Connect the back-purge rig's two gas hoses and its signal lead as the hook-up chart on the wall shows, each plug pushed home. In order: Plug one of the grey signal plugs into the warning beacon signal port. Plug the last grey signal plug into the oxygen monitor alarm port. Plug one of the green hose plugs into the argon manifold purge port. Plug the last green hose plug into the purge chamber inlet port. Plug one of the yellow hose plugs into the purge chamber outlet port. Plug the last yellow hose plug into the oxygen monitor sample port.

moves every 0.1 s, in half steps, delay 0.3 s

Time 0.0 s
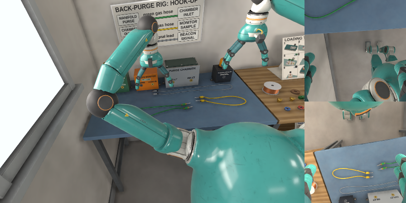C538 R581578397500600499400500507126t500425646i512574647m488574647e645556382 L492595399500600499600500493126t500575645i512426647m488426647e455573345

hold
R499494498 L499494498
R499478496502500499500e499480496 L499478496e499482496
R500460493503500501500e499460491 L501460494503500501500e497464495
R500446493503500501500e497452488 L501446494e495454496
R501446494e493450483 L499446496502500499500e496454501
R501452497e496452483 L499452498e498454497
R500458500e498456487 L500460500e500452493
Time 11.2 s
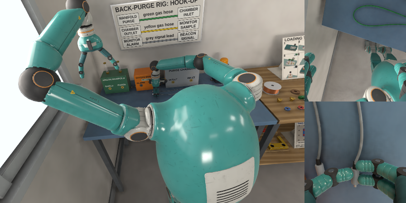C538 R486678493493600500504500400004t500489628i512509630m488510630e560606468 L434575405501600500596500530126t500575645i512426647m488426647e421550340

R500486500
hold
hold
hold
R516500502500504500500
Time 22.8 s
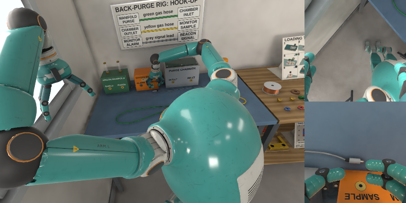C538 R484665503489598516403493478030t500476630i512523631m488523631e564594486 L425575350501600500573500568126t500575645i512426647m488426647e443550286

hold
hold
R499512506503500501500
R498526511504498502500
R498540518507498503500
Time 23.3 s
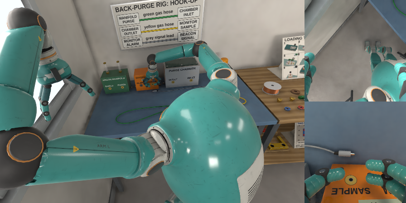C538 R480666506488597519402492480030t500476630i512523631m488523631e560595486 L425575350501600500573500569126t500575645i512426647m488426647e443550286

R497546524509498503500
R497544517508498502500
R498536508
R499528503
R501520497
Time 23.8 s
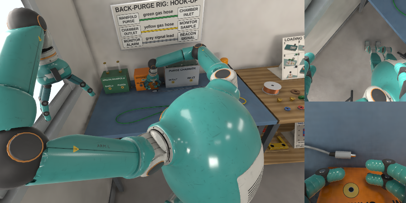C538 R479675511486596524403491479030t500476630i512523631m488523631e559599486 L425575350501600500573500569126t500575645i512426647m488426647e443550286

R500510490
R502506484e500494500
R503502479
R501500470
R501500466
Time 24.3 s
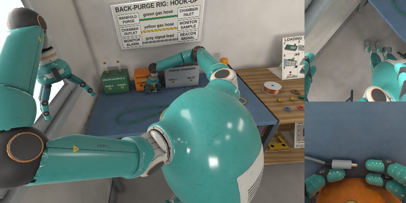C538 R479681510486596525403491478030t500476630i512523631m488523631e558603486 L425575350501600500573500568126t500575645i512426647m488426647e443550286

R500500464i500499500
R500500464
R501500466
R502498467
R501492470
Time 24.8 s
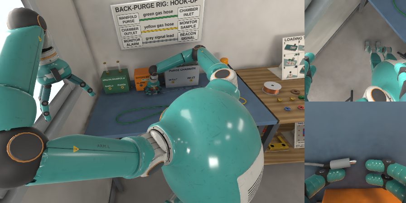C538 R479681501486596525403491478030t500476630i512523631m488523631e559601486 L425575350501600500573500569126t500575645i512426647m488426647e443550286

R501482480
R500474490500498500500
R501472497499488498500
R503474501496476498500
R504480499495460496500
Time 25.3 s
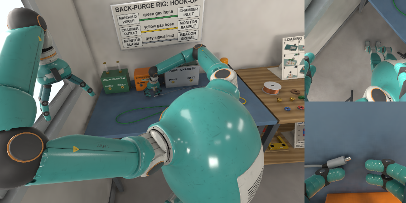C538 R480678494486596525403491478029t500476630i512522631m488523631e559600486 L425575350501600500573500569126t500575645i512426647m488426647e443550286

R504486499493444493500e517488500
R506490498493438490500e514490500
R504490499494438492500e510494500
R506490498496438491500
R504488499498436489500
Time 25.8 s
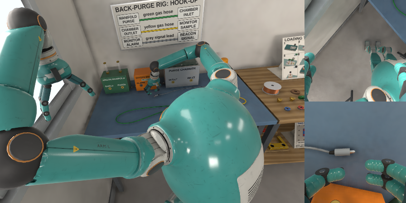C538 R480672493482597515416493446029t500476630i512522631m488523631e563596487 L426575350501600500573500569126t500575645i512426647m488426647e443550286

R504486499498436489500
R506490498498436489500
R505490497499436488500
R503490498502438489500
R502492499502450492500e486492497
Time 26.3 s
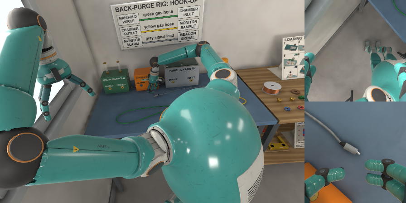C538 R482669493486599503461497408029t500476630i512522631m488523631e564596487 L425575350501600500573500568126t500575645i512426647m488426647e443550286

R502494499503464493500
R502496499502482496500
R502500499
hold
hold
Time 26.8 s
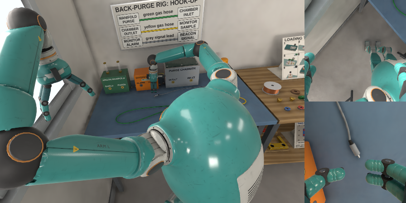C538 R483667492493600499505500400029t500476630i512522631m488523631e561595486 L425575350501600500573500569126t500575645i512426647m488426647e443550286

R503508501500490500500t500505500i500495500m500495500
R508518502500478500500
R515528504500466500500i500496500m500495500
R519534504500458500500t500503498i500497499m500497499
R518538502500458500500t500501500i500499500m500499500
R514536503500464500500t500501499i500497499m500497499
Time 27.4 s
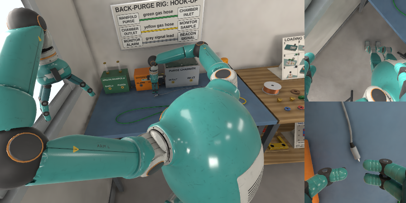C538 R484670492493600498517500401022t500480630i512518631m488519631e561596486 L425575350501600500573500569126t500575645i512426647m488426647e443550286

R509534503500476500500t500499500i500501500m500500501
R506530501t500499500m500500501
R502522499500496500500m500501501
R500516500t500500501
Rm500500499
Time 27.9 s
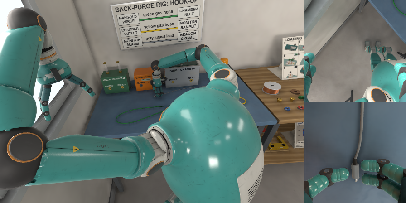C538 R488679493494600496546500411018t500482629i512516630m488517631e564601487 L425575350501600500573500569126t500575645i512426647m488426647e443550286

Ri500500501
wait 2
R500502500t500505500i500496501m500495500
R500500500
Ri500496501
Rt500503500i500496500m500495500
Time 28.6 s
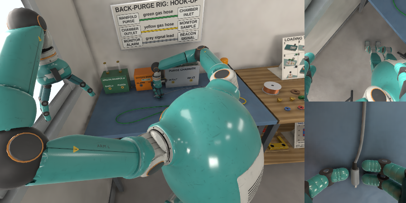C538 R488681493494600496547500412019t500482629i512517630m488517630e564603487 L425575350501600500573500568126t500575645i512426647m488426647e443550286

Rt500503500i500496500m500495500
Rt500498500i500496500m500501500
Rt500499500i500500501m500499500
Rt500507496i500495498m500494497
Rt500515491i500490494m500487493
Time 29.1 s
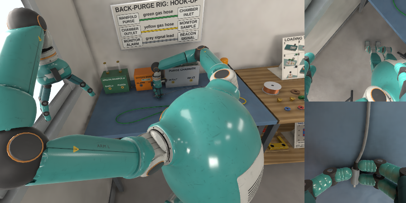C538 R488681493494600496547500412008t500487630i512512630m488511631e564603487 L425575350501600500573500569126t500575645i512426647m488426647e443550286

Rt500519487i500486491m500484490
R500498500i500486491
R502490499501502502500t500517488m500484491
R502476499
R500462500e502474499
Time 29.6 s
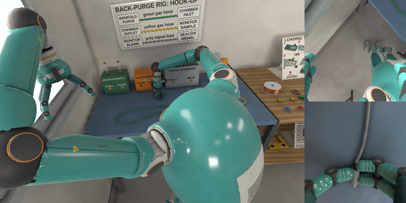C538 R488681493494600496547500412004t500489629i512509629m488510630e564603487 L425575350501600500573500569126t500575645i512426647m488426647e443550286

R500448500i500486492
R500442500
R500452500
R500468500
R500482500
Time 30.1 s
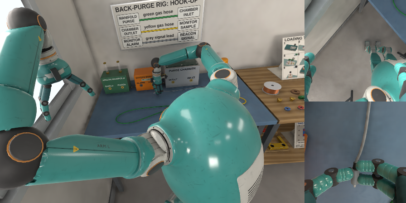C538 R488672493493600497546501411004t500489629i512509629m488510630e565598487 L425575350501600500573500569126t500575645i512426647m488426647e443550286

hold
hold
hold
R494502502499510498500
R488502501499520498500
R478500500500536500500
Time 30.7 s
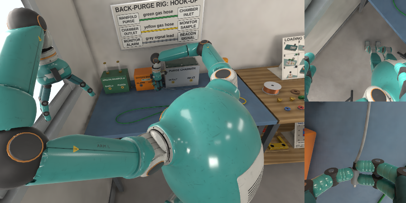C538 R488666493493600497547500411004t500489629i512509629m488510630e566595487 L425575350501600500573500569126t500575645i512426647m488426647e443550286

R472500502500550500500
R468500502497558499500e469498497
R467500501496560501500e468496495
R467500501498560501500e469498494
R466500504498562501500e469500494
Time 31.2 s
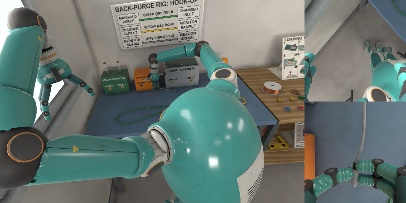C538 R484666493493600498522499403004t500489629i512509629m488510630e562595486 L425575350501600500573500568126t500575645i512426647m488426647e443550286

R465502502497562502500e468502495
R467502501497562502500
R467500501499562503500
R467500501499562503500
R467500501498562504500
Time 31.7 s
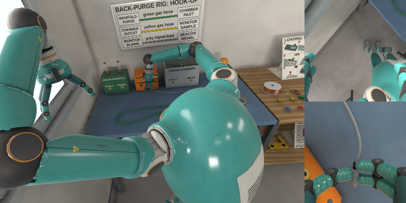C538 R475666494492600499465496406004t500489629i512509629m488510630e553595485 L425576350501600500573500569126t500575645i512426647m488426647e443550286

R465500502498562504500e466498489
R466500504499562503500e465494487
R468500502499562503500e468498488
R470506506498558504500e469504490
R472506512499550503500t500518487m500484490
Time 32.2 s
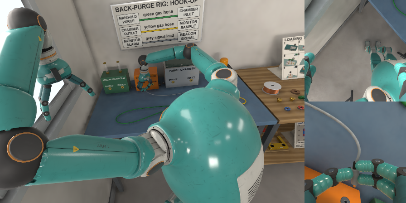C538 R466666494490600502419493441004t500489629i512509629m488510630e545596483 L426575350501600500573500569126t500575645i512426647m488426647e443550286

R481514522501534502500
R489518529501518502500
R496518527
R499512520
R500508510500500500500
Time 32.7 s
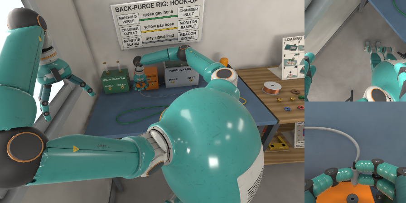C538 R458668497491599506401491486004t500489629i512509629m488510630e536597480 L425575350501600500573500569126t500575645i512426647m488426647e443550286

R499502503
hold
hold
hold
R502500506
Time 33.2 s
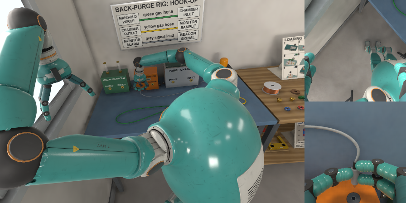C538 R457671501490599506401491489004t500489629i512509629m488510630e535600479 L425575350501600500573500569126t500575645i512426647m488426647e443550286

R501500512
R502498518497502499500
R502498521496502501500
R501500519
R498500516
R498500516
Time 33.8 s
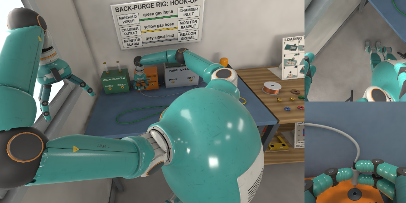C538 R458670505490599505401491490004t500489629i512509629m488510630e534600479 L425575350501600500573500569126t500575645i512426647m488426647e443550286

R500500514
R500500517
R500500522
R500500522
R501500523
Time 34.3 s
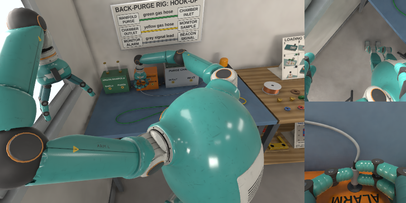C538 R457670508490599504401490490004t500489629i512509629m488510630e532602478 L425575350501600500573500569126t500575645i512426647m488426647e443550286

hold
R502500513
R501500509
R501500502
R503500498
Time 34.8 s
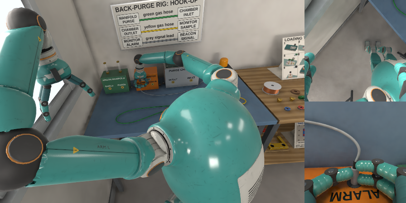C538 R457670510490599504401490489004t500489629i512509629m488510630e530603477 L426575350501600500573499569126t500575645i512426647m488426647e443550285

R501500494
R501500494
hold
hold
R501500497499500498500t500516488i500488493m500486491
